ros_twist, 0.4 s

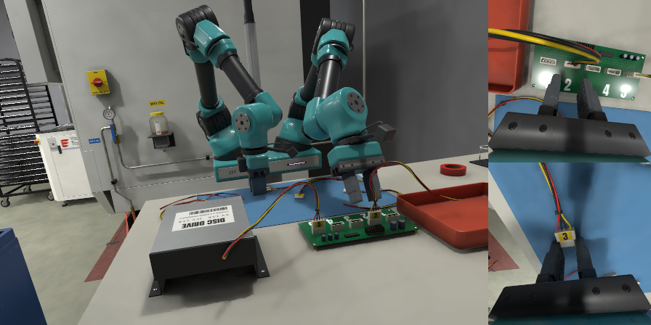R 611 -118 865, 0 0 -100, 100 3 0, 20. L 838 65 903, 52 -1 -86, 0 -100 1, 27. Camera 1351 -213 1142, -96 8 -26, 11 99 -11

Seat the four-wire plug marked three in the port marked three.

right_twist: {linear: {x: 0.009, y: -0.004, z: 0.057}, angular: {x: 0.23, y: 0.18, z: 0.07}}
right_gripper: {position: 0.000}
left_twist: {linear: {x: -0.088, y: -0.030, z: 0.062}, angular: {x: -0.23, y: 0.31, z: -0.38}}
left_gripper: {position: 0.036}
